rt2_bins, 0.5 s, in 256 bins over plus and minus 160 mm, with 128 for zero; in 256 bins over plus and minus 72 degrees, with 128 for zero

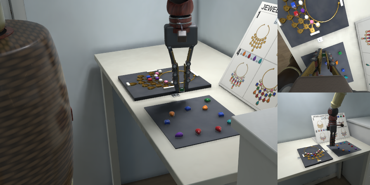R 594 173 844, 0 0 -100, 89 -45 0, 14. Camera 57 -674 1246, 39 83 -39, 89 -44 -6

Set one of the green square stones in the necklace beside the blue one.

0 132 221 135 128 128 143 254
